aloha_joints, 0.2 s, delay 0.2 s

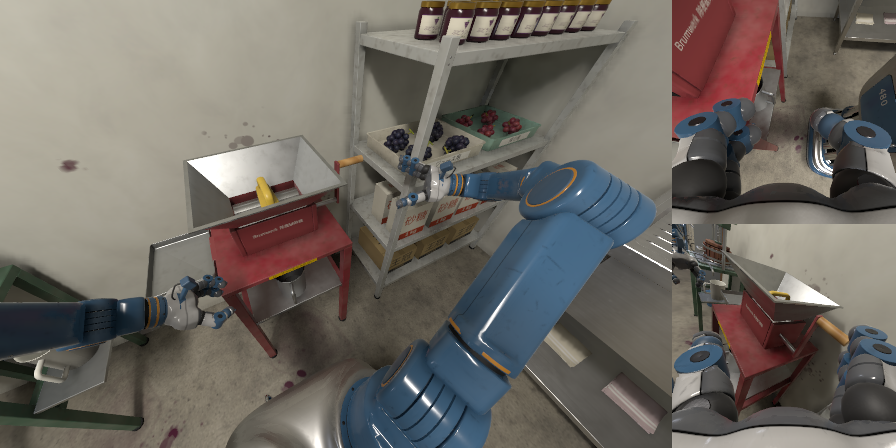R joints 71 29 20 86 59 89 -55, 432 -449 985, 62 78 -7, 76 -58 31, 115, tips 0 -72 116, 15 70 117, -15 70 117. L joints -5 25 -22 126 61 50 -56, 402 103 834, 14 -77 -62, -98 -18 0, 50, tips 0 37 116, 16 -36 117, -15 -35 117. Torso joints 25. Camera 52 -37 1360, 62 -32 -72, -46 -89 0
[-0.086, 0.441, -0.391, 2.204, 1.057, 0.870, -0.974, 0.44, 0.000, 0.037, 0.116, 0.016, -0.036, 0.117, -0.015, -0.035, 0.117, 1.232, 0.500, 0.354, 1.493, 1.027, 1.558, -0.953, 1.00, 0.000, -0.072, 0.116, 0.015, 0.070, 0.117, -0.015, 0.070, 0.117, 0.025]

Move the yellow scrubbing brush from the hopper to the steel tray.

[-0.233, 0.216, -0.470, 2.055, 0.705, 0.986, -0.498, 0.44, 0.000, 0.037, 0.116, 0.016, -0.036, 0.117, -0.015, -0.036, 0.117, 1.233, 0.500, 0.354, 1.493, 1.028, 1.558, -0.953, 1.00, 0.000, -0.072, 0.116, 0.015, 0.070, 0.117, -0.015, 0.070, 0.117, 0.025]
